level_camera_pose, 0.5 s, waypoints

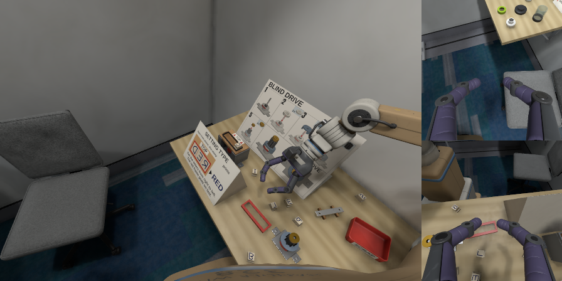R 175 521 274, -66 71 -25, -35 1 94, 24, tips 0 -25 144, 0 16 144. L -814 448 91, -59 79 -17, -26 1 96, 37, tips 0 27 146, 0 -27 146. Base. Head -15 49. Camera 694, 0 76 65, 100 0 0
R544630319434571475465501594024t500500500i500500500 L296612273441579483474501596037t500500500i500500500 B500500500 E500500

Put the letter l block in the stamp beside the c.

R559660317445583488478500598038t500498502i500511503 L297612273441579483474501596037t500499500
